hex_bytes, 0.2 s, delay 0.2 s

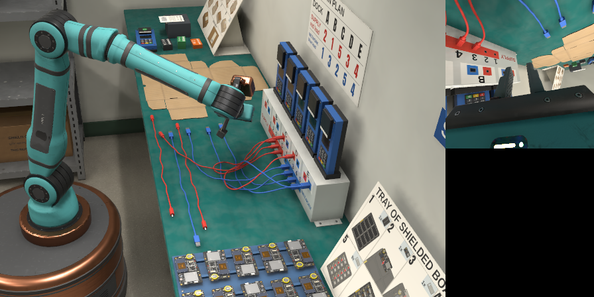R 87 957 1556, 21 67 71, -96 0 28, 27. Base. Camera 1098, 2 57 82, 100 -3 0

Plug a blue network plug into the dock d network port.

7B98E69E96BC7FF6F4C1A800800800
